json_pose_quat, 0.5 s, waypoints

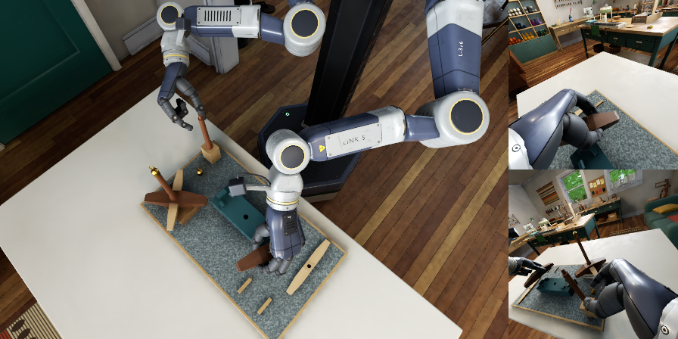R 537 -115 138, 14 81 -57, 98 -17 0, 12, tips 15 27 124, 15 66 126, 6 43 74, -10 40 66, -22 39 59. L 694 189 93, 40 -22 -89, -48 -88 0, 25, tips 15 -27 124, 23 -66 125, 7 -68 125, -10 -41 57, -21 -40 52. Base. Camera 781 251 733, -34 -27 -90, -58 81 -2
{"right": {"position": [0.537, -0.115, 0.138], "rotation": [0.295, -0.679, -0.571, -0.355], "gripper": 0.012, "thumb": [0.015, 0.027, 0.124], "index": [0.015, 0.066, 0.126], "middle": [0.006, 0.043, 0.074], "ring": [-0.010, 0.040, 0.066], "little": [-0.022, 0.039, 0.059]}, "left": {"position": [0.694, 0.189, 0.093], "rotation": [0.057, 0.942, -0.243, 0.226], "gripper": 0.025, "thumb": [0.015, -0.027, 0.124], "index": [0.023, -0.066, 0.125], "middle": [0.007, -0.068, 0.125], "ring": [-0.010, -0.041, 0.057], "little": [-0.021, -0.040, 0.052]}, "base": [0.000, 0.000, 0.000]}

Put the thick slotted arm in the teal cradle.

{"right": {"position": [0.538, -0.114, 0.138], "thumb": [0.015, 0.028, 0.124], "index": [0.016, 0.066, 0.125], "middle": [0.006, 0.043, 0.075], "little": [-0.021, 0.039, 0.059]}, "left": {"position": [0.678, 0.163, 0.118], "rotation": [0.096, 0.884, -0.406, 0.211], "gripper": 0.011, "thumb": [0.018, -0.053, 0.114], "index": [0.022, -0.053, 0.121], "middle": [0.006, -0.055, 0.120], "ring": [-0.011, -0.043, 0.056], "little": [-0.022, -0.042, 0.051]}, "base": [0.001, 0.000, 0.000]}
